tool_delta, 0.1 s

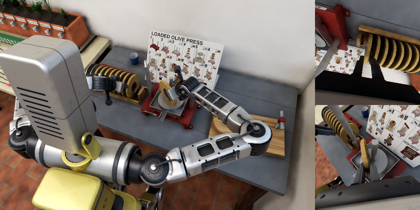R -8 785 640, -35 77 53, 84 1 54, 14. L -259 832 740, 26 77 59, -91 0 41, 22. Base. Camera 999, -8 81 59, 100 9 0

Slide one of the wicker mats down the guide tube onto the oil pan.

R515497482500500500487 L500500500 B500500500
